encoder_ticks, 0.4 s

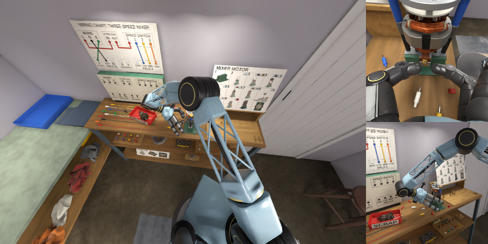R joints -53 61 24 77 -54 100 -112, 480 528 78, 35 -76 -54, -91 -42 0, 18, tips 0 -23 158, 30 124 157, 0 19 160, -30 124 158. Torso joints 530. Camera 14 242 806, 50 31 -81, 53 -85 0
1448,2742,2321,2923,1434,3189,775,18,0,-23,158,30,124,157,0,19,160,-30,124,158,530

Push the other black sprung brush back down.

1443,2706,2345,2906,1462,3200,758,17,0,-21,158,30,124,157,0,19,160,-30,125,157,530
